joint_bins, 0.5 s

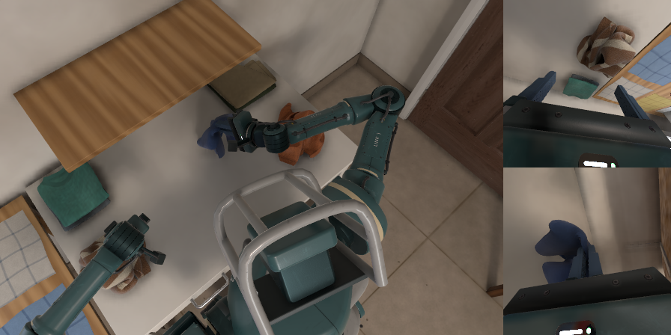R joints 93 69 -95 138 33 -59 -6, 481 -197 981, 84 20 -50, 52 -7 85, 7. L joints 113 56 -95 134 -96 90 -94, 393 198 988, 41 6 -91, -14 99 0, 110. Torso joints 317. Base. Camera 7 129 1891, 31 -30 -90, -68 -73 1

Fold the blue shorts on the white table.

123 119 124 105 147 148 109 12 128 128 128 128 128 128 128 255 128 128 128 128
